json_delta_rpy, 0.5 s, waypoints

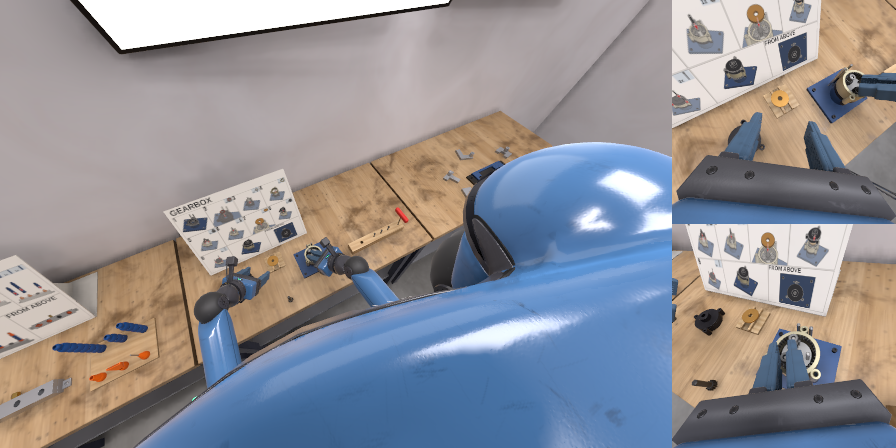R 418 -105 96, 69 39 -60, 49 -87 0, 13. L 429 94 136, 49 -42 -76, -65 -76 0, 60. Base. Camera 89 -31 881, 45 -24 -86, -47 -88 0

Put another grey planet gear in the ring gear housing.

{"right": {"position": {"x": 0.2, "y": 0.3, "z": -0.1}, "rotation": {"roll": -0.2, "pitch": 0.7, "yaw": 0.0}, "grip": 0.29}, "left": {"position": {"x": 0.4, "y": 0.0, "z": -0.1}}, "base": {"forward": 0.0, "left": -0.2, "turn_left": 0.0}}
